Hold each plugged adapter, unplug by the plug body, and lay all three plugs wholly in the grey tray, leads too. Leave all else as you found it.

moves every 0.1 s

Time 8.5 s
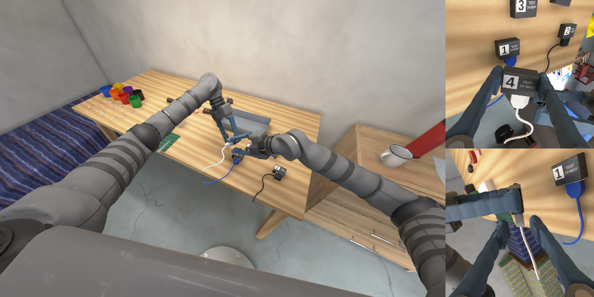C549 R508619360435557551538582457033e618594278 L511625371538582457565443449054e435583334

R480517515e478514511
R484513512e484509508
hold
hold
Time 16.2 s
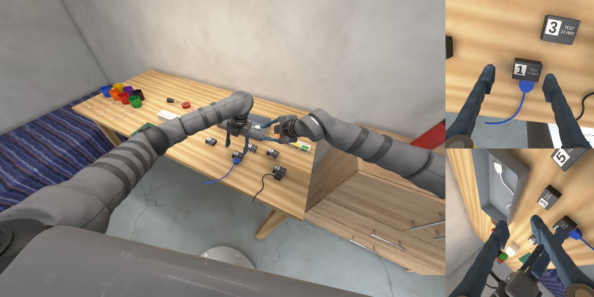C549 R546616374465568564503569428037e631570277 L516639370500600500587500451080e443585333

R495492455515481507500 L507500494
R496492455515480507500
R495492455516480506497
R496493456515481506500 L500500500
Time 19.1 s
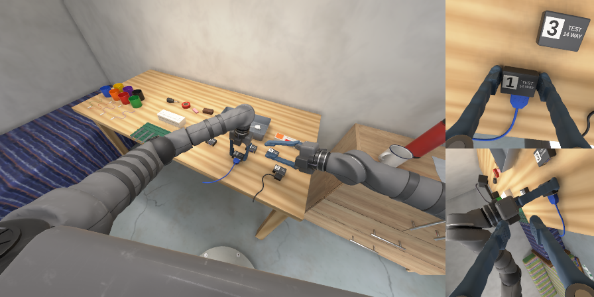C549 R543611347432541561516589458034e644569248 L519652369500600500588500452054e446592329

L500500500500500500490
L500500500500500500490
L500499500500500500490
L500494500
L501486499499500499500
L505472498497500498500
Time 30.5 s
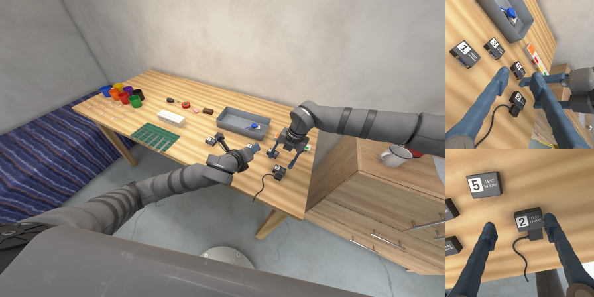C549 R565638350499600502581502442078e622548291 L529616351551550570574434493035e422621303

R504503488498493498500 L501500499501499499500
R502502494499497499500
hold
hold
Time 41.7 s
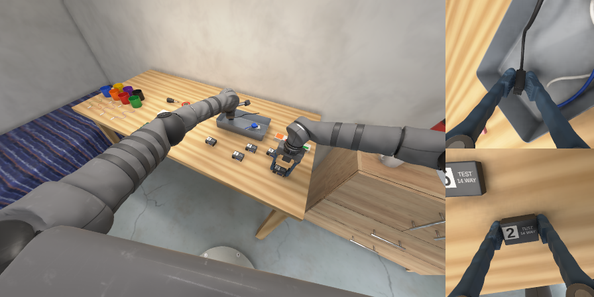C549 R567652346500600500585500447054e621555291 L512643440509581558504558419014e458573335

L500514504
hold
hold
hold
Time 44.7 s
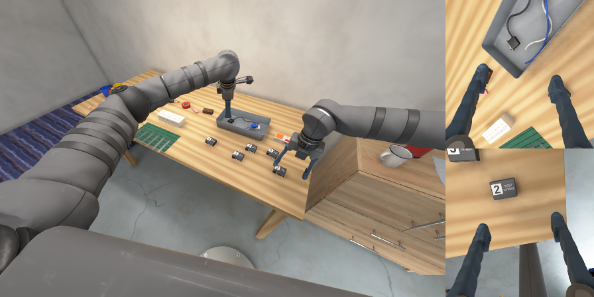C549 R566626332500600500585500447100e630540281 L505608415505591540501540409100e435556340

done
